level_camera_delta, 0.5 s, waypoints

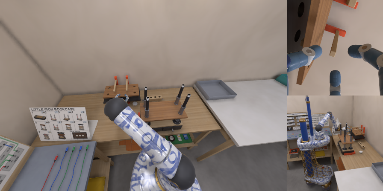R -195 633 603, -8 8 99, 19 -98 10, 44, tips 0 -30 146, 26 15 147, -26 15 147. Base. Head -6 46. Camera 1608, 0 72 70, 100 0 0

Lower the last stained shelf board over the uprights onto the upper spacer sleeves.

R476550537509497478501t500501500i500500500m500500500 B500500500
